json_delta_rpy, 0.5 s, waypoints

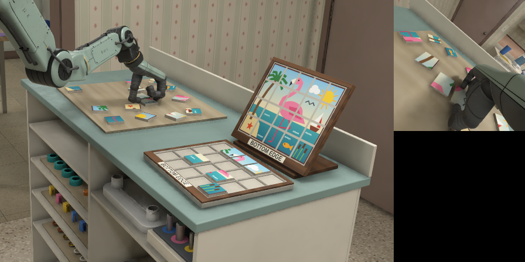R 481 572 11, 0 0 -100, 88 48 0, 30, tips 22 23 129, 22 90 131, 8 53 89, -14 49 80. Base. Camera 377 -1286 611, 14 93 -35, 99 -12 7

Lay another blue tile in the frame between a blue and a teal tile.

{"arm": {"position": {"x": 0.0, "y": -0.1, "z": 0.0}, "grip": 0.10, "thumb": {"thumb_x": -0.2, "thumb_y": 5.7, "thumb_z": -1.5}, "index": {"index_x": 0.6, "index_y": -7.4, "index_z": -1.6}, "middle": {"middle_x": 0.0, "middle_y": 0.0, "middle_z": -4.0}, "ring": {"ring_x": 0.0, "ring_y": 0.0, "ring_z": -4.2}}, "base": {"forward": 0.1, "left": 0.0, "turn_left": 0.0}}
